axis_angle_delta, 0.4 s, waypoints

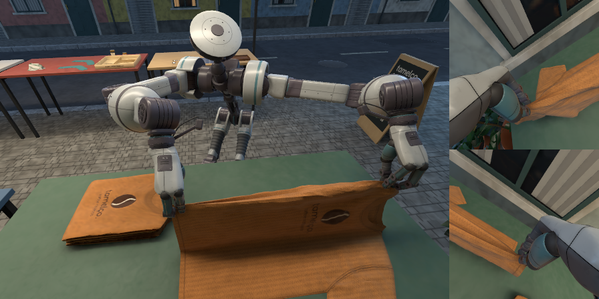R 918 132 220, 1 0 -100, 91 42 1, 0, tips 20 44 154, 30 62 155, 5 63 154. L 662 693 224, 1 1 -100, -91 -42 -1, 1, tips 21 -41 153, 31 -61 154, 6 -63 154. Base. Camera 1234 371 690, -76 -25 -60, -30 95 -2

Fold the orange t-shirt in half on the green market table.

right position: -3.2 -1.4 -3.6; rotation: 0.40 -0.92 0.00 0.6; thumb: 0.6 3.6 -1.5; index: -0.2 -2.3 -1.1; middle: 0.1 -1.0 -0.5
left position: -3.2 -1.5 -3.7; rotation: 0.85 -0.30 -0.44 0.5; gripper: 0.0; thumb: 0.4 -3.6 -1.4; index: -0.3 2.3 -1.1; middle: 0.1 1.0 -0.5
base: 0.0 0.0 0.0
